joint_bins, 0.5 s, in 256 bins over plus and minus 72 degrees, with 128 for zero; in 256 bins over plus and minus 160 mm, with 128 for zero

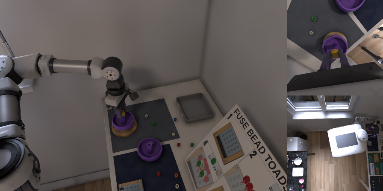R joints -92 113 85 117 67 84 -161, 603 207 92, 0 0 -100, -70 -72 0, 25. Torso joints 516. Base. Camera 501 -424 764, 23 69 -68, 92 -38 -8

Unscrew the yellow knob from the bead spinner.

129 125 126 128 130 132 131 92 127 128 128 128
